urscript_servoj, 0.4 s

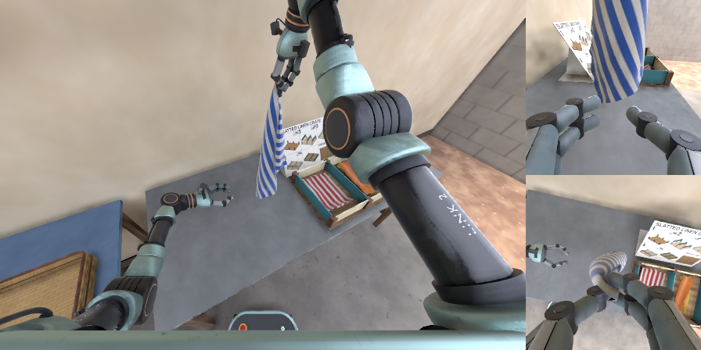R joints 95 -14 33 6 -112 65, 695 -59 637, 24 14 -96, 66 -75 5, 0, tips 0 -5 145, 12 1 146, -12 2 146. L joints 16 13 66 87 -66 0, 599 153 206, 45 -84 -31, -88 -47 0, 29, tips 0 24 145, 12 -23 146, -12 -23 147. Torso joints 872. Base. Head 0 48. Camera 132 0 852, 67 0 -74, 0 -100 0
servoj([1.6520, -0.2456, 0.5733, 0.1006, -1.9543, 1.1421]) # right
rq_move(255) # right
set_thumb([0.000, -0.005, 0.145]) # right
set_index([0.012, 0.001, 0.146]) # right
set_middle([-0.012, 0.002, 0.146]) # right
servoj([0.2820, 0.2351, 1.1453, 1.5152, -1.1582, -0.0085]) # left
rq_move(196) # left
set_thumb([0.000, 0.024, 0.145]) # left
set_index([0.012, -0.023, 0.146]) # left
set_middle([-0.012, -0.023, 0.147]) # left
set_torso([0.872])
set_base([0.000, 0.000, 0.0000])
set_head([-0.0008, 0.8380])

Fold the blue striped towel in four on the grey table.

servoj([1.6431, -0.2468, 0.5907, 0.0977, -1.9619, 1.5854]) # right
set_thumb([0.000, 0.023, 0.126]) # right
set_index([0.012, -0.021, 0.132]) # right
set_middle([-0.012, -0.021, 0.133]) # right
set_index([0.012, -0.022, 0.146]) # left
set_middle([-0.012, -0.022, 0.147]) # left
